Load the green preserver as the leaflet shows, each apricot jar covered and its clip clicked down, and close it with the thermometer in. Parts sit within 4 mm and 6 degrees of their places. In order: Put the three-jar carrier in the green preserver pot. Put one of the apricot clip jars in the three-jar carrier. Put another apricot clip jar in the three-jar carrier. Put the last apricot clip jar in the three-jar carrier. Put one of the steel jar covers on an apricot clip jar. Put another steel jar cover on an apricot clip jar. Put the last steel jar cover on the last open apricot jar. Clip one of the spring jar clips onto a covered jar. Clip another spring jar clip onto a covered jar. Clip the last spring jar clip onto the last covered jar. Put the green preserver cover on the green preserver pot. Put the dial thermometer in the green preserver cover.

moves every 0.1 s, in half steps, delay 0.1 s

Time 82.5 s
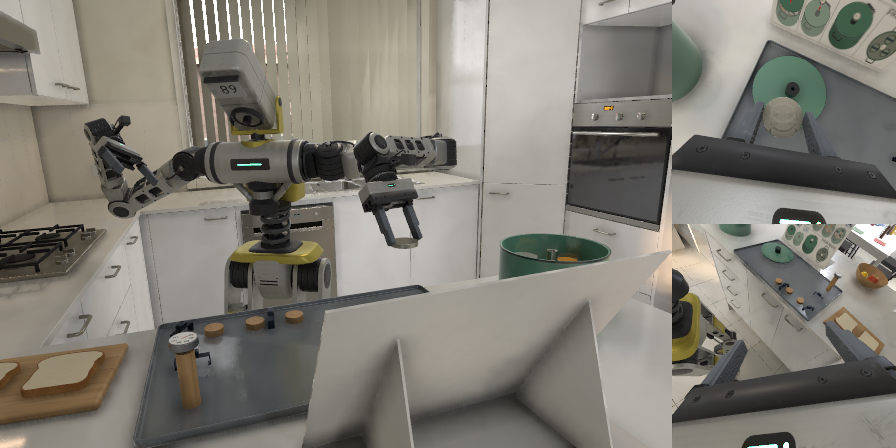C513 R369532542566556449468460414110e322561610 L535562467528582449413499451054e568525549

L605494522500462500500
L606496524500462500500
L606500526500462498500
L604502526500462498500
L605504528500464500500
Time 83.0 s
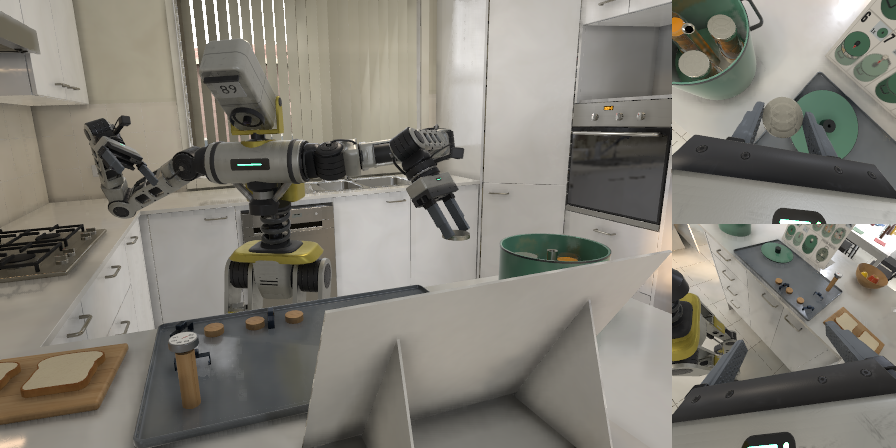C513 R369532542566556449468460414110e322561610 L563561473543582462435500424054e569520560

L605506530500464500500
L603506531500462500500
L603506529500462498500
L603508531500462498500e500502502
L601508531500464500500e501508496
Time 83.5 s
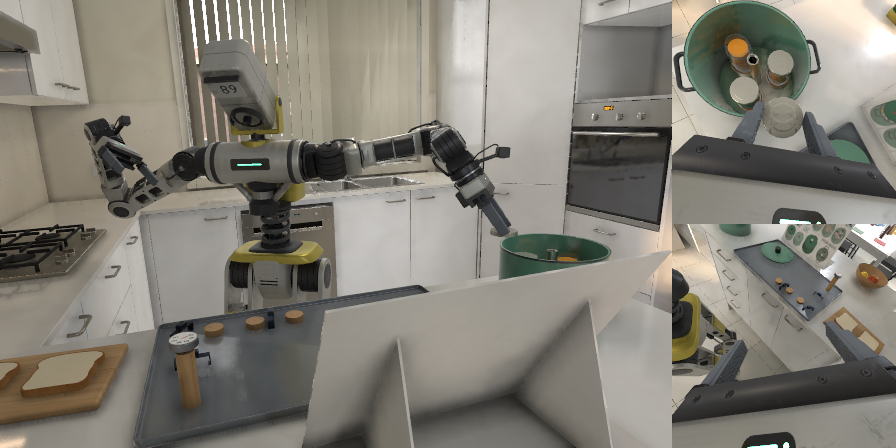C513 R369532542566556449468460414110e322560610 L591563481553582479464500407054e569518564

L597506530500466500500
L588506526500468500500
L568504520500474498500
L548502514502482498500
L524502507
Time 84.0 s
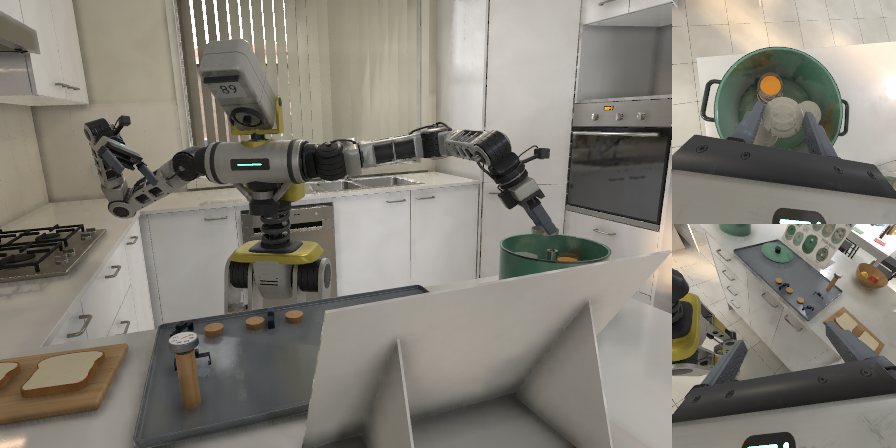C513 R369532542566556449468460414110e322561610 L615565488557582496494499400054e569519561

L507500503500498500500
hold
hold
hold
hold
L518500506
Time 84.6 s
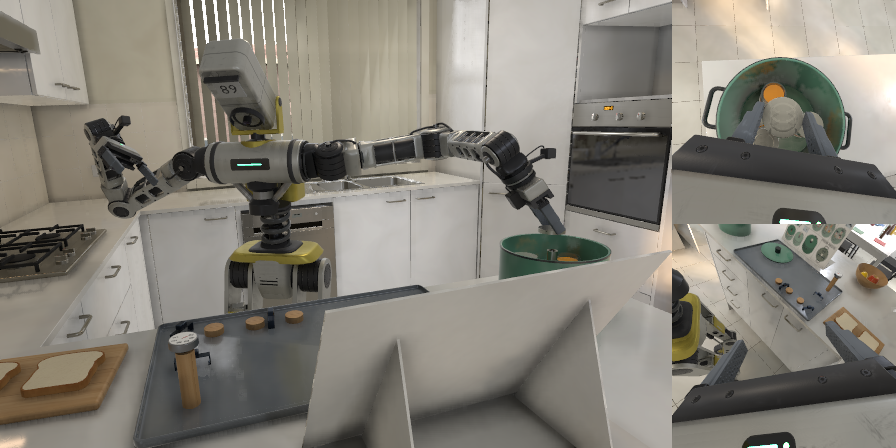C513 R369532542566556449468460414110e322560610 L618565489557582498497500400054e569520560

L538502512
L551508517500498500500
L553516519
L540534514
L522550507
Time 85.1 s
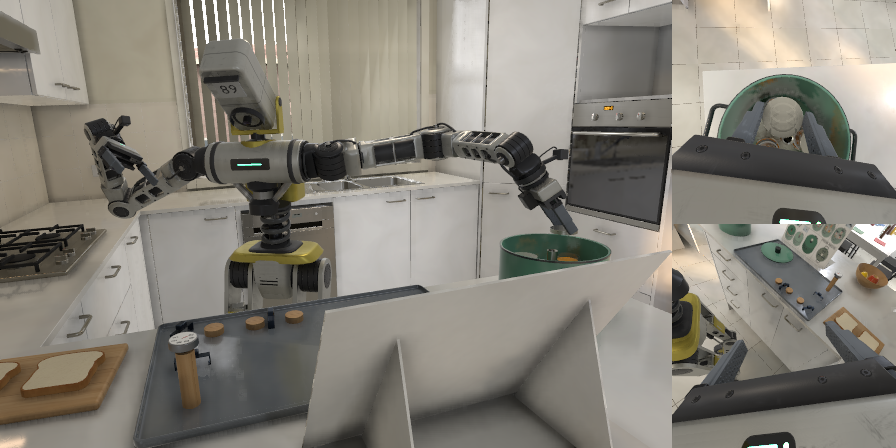C513 R369532542566556449468460414110e322560610 L628567493557582499498500400054e569520560

L507556503
L500554502
L498544500
L500532500
L500518500
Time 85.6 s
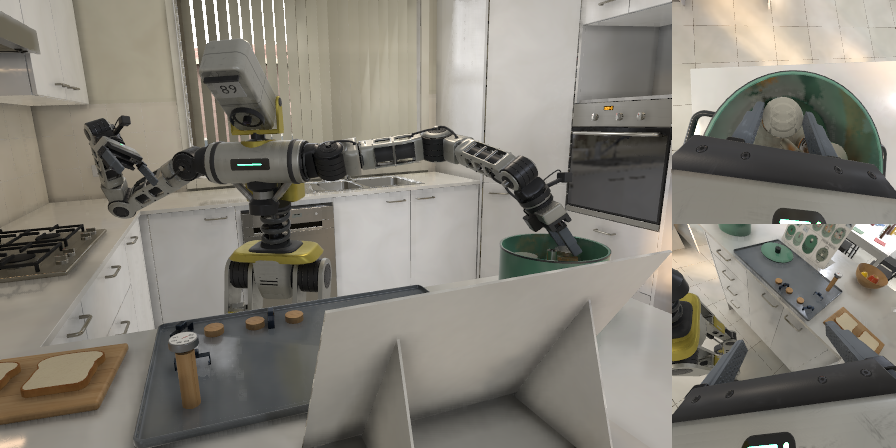C513 R369532542566556449468460414110e322560610 L631580494558582499498500400054e569521558

hold
hold
L500502500500500500516
hold
hold
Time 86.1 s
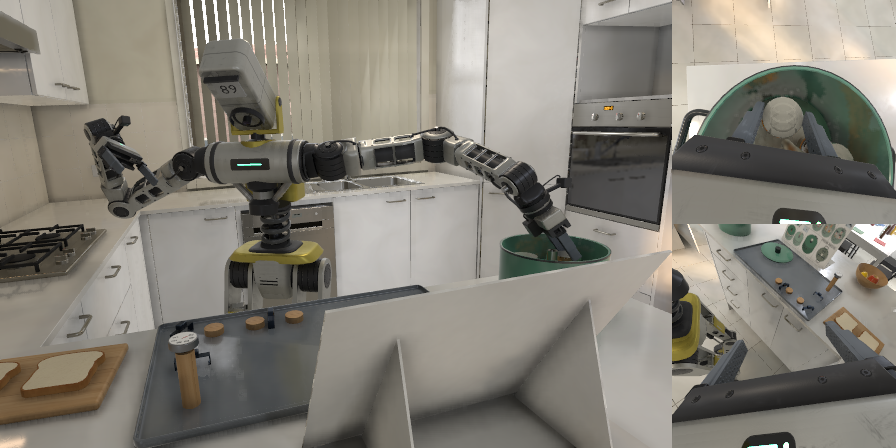C513 R369532542566556449468460414110e322560610 L631582494558582499498500400056e569521558

hold
L500486500
L500466498
L486448493500504500500
L462440484500510502500e501496516
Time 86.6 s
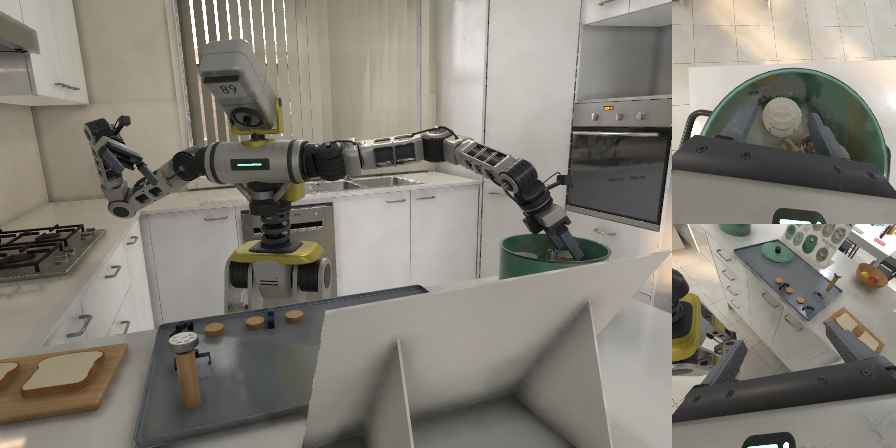C513 R369532542566556449468460414110e322560610 L631579494558582499498500400070e569521559

L433446474500516502500e501498522
L413464466500520502500
L401478460500524502500
L399484459500524502500
L397484459500524502500
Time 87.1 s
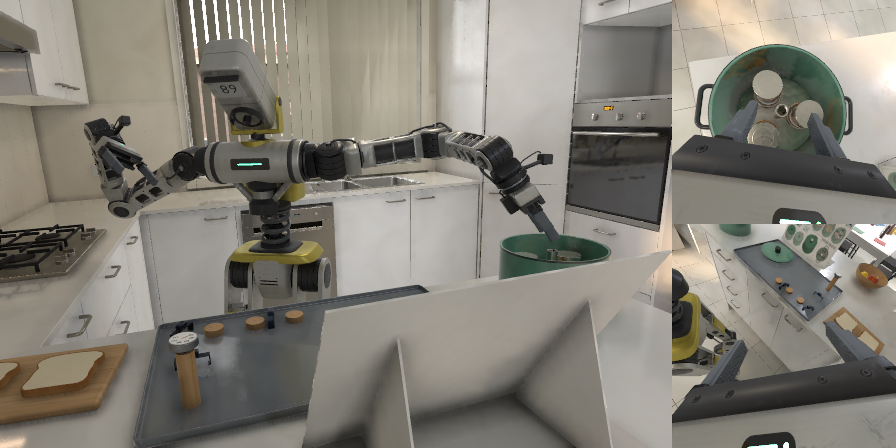C513 R369532542566556449468460414110e323560611 L613567486556583490483500401070e569519563

L397484459500526502500
L397484459502526502500
L395484462502524502500
L394488464500524502500
L394490466500526502500
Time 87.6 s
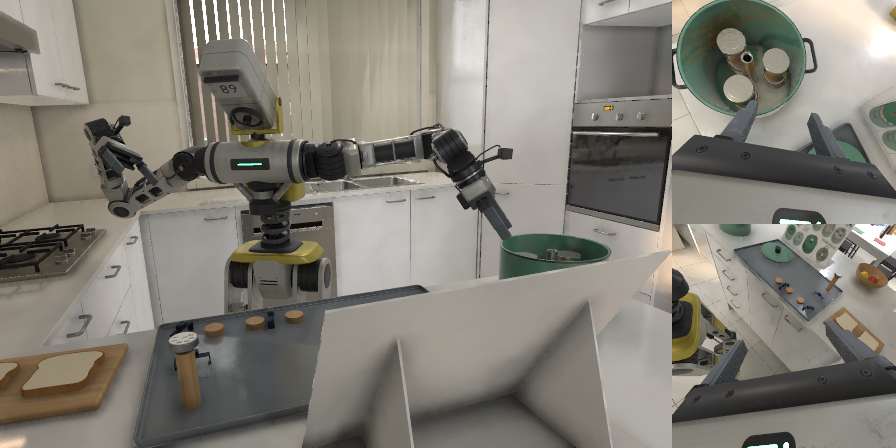C513 R369532542566556449468460414110e323560611 L585562476551583479461501408070e569520558

L393494468501526504500
L392496473501526504500
L390500477500526502474
L389504481502526502500
L388508486502526502500
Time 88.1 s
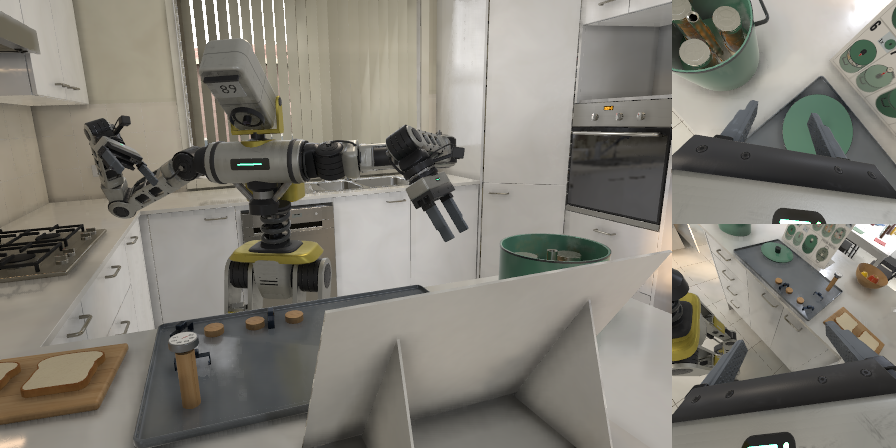C513 R369532542566556449468460414110e323560610 L556561468544584468440500420059e568526548

L389510488500526502500
L390514492500526502500
L390518495502526502500e475524442
L389522500502526502500
L390524504500526502500
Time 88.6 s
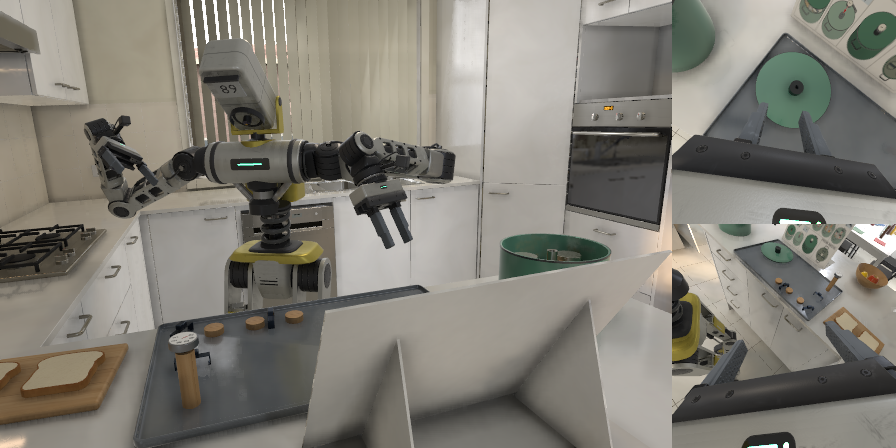C513 R369532542566556449468460414110e323560610 L527564465534585460423500437044e562533533

L391530508502526502500
L393532509502524500500
L392530510502524502500
L392530512502526502500
L392530512500526502500e441518447
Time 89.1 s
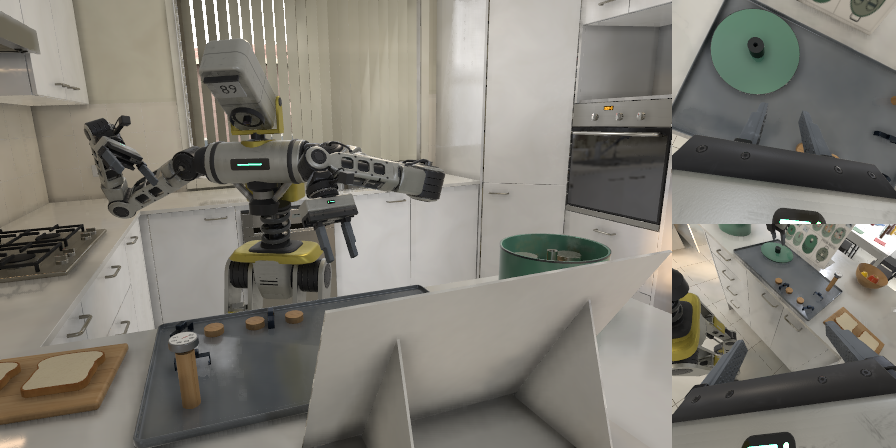C513 R369532542566556449468460414110e322560610 L497571467523586454410501456044e550541517

L392530512500524502500e437510448
L396528511500524502500e436502453
L402528511502522502500e435500457
L416524510502520502500e446504467
L436518508500516502500e454506477
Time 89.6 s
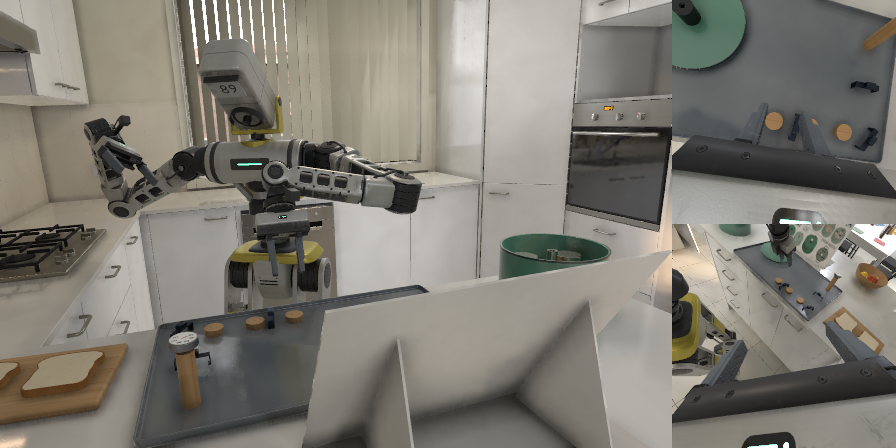C513 R369532542566556449468460414110e323560610 L470579470512586451403500477044e534544503

L460512505500510500500e475508487
L484506501500504500500
hold
hold
L500516502
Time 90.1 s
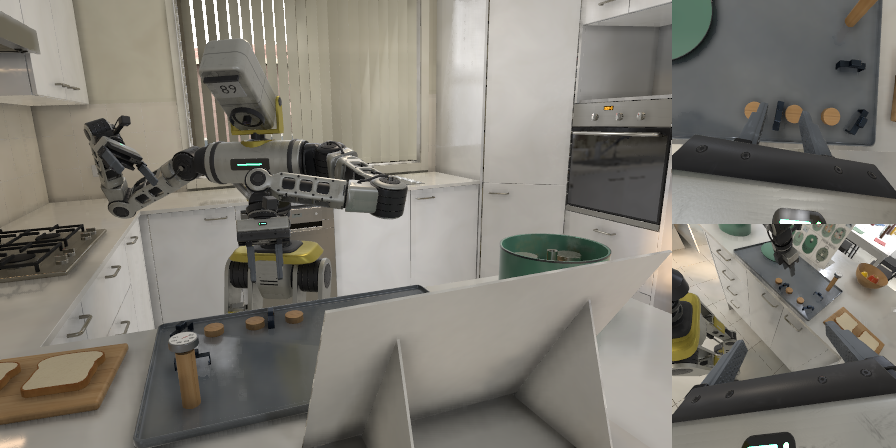C513 R369532542566556449468460414110e322560610 L460582471508587451401500485044e527546500

L500532502
L502546502
L502550502
L502550500
L500548500
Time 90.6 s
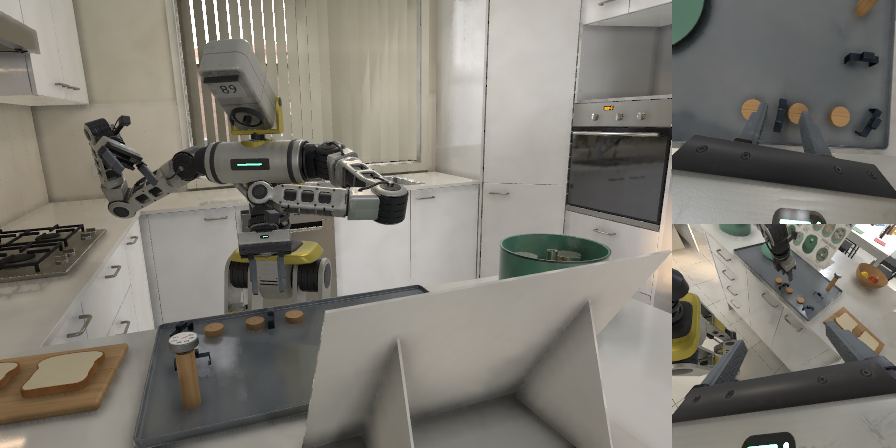C513 R369532542566556449468460414110e322560610 L460591472508587451401500485044e528549501

L500542500
L500534500
L500518500
hold
hold
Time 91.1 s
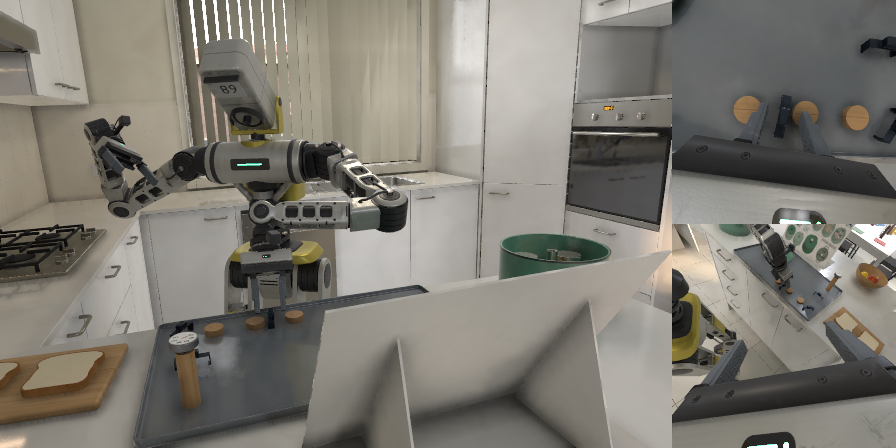C513 R369532542566556449468460414110e322560610 L460600472508587451401500485044e528554503

L500500500500502500460
L500500500500502500460
L500500500500500500461
hold
hold
hold
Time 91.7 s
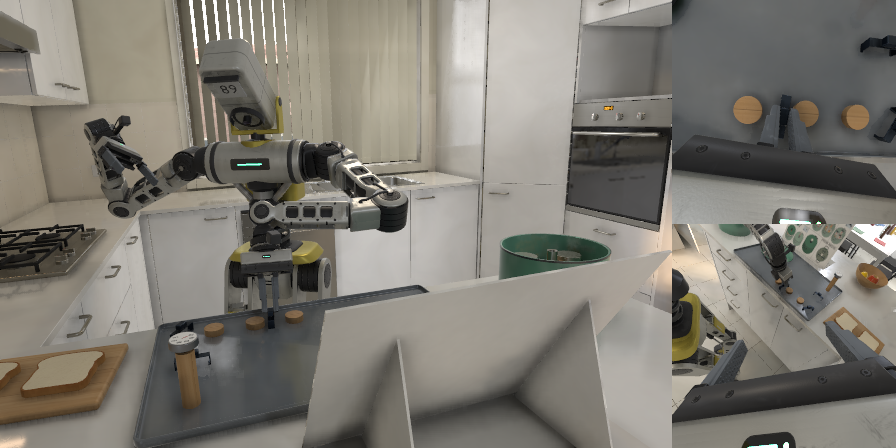C513 R369532542566556449468460414110e323560610 L460600472508587451401500485013e528554503

L500480500
L504458501
L522440497500494500500
L546436494500486500500
L572442490500478500500
